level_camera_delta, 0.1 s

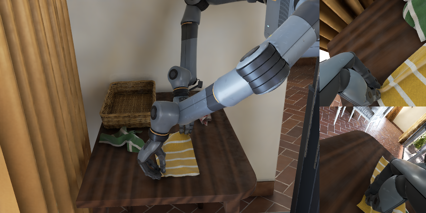R 88 596 1124, 0 100 -1, 13 -1 -99, 0, tips 16 35 123, 23 44 123, 6 47 125, -13 47 121. L -31 626 902, 37 93 1, 93 -37 2, 0, tips 16 -32 123, 23 -46 123, 6 -46 124, -13 -48 121. Base. Camera 648, -2 40 92, 100 4 0

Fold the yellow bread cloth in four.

R493492504501499500500t502516494i499492496m500494497r500501500 L500500500t503481494i499510496m500504497r500500500 B500500500
